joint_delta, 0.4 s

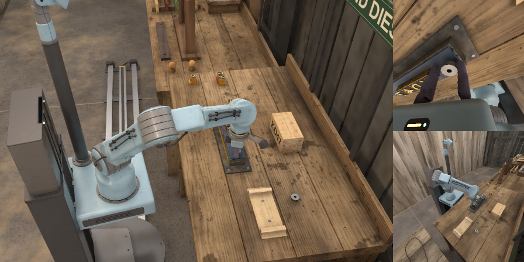R joints 66 40 75 109 -64 78 -149, 492 -122 69, 0 0 -100, -48 -88 0, 36. Torso joints 398. Base. Camera 82 -1012 1084, 21 70 -68, 96 -28 0

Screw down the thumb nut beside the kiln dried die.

R497509506496490509446464 B500500500
